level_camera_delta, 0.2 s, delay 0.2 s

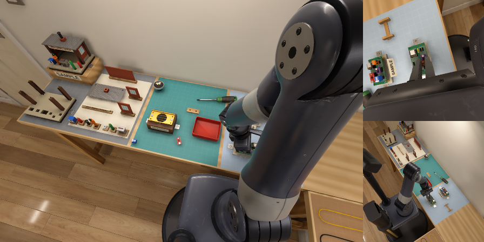R 266 630 251, 48 87 -10, -23 2 -97, 11. Base. Head 14 60. Camera 706, 0 86 50, 100 0 0

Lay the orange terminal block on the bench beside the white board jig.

R541501492503500511490 B500500500
